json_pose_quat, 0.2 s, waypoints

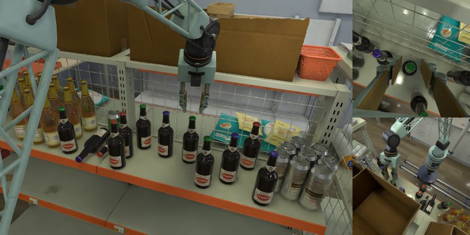R 680 -579 1239, 38 -11 -92, -29 -96 0, 52. Base. Camera -146 -315 1668, 85 -20 -49, -21 -98 4
{"arm": {"position": [0.680, -0.579, 1.239], "rotation": [0.029, 0.969, -0.143, 0.201], "gripper": 0.052}, "base": [0.000, 0.000, 0.000]}

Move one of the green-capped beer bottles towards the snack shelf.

{"arm": {"position": [0.680, -0.580, 1.218], "rotation": [0.030, 0.969, -0.143, 0.201]}}
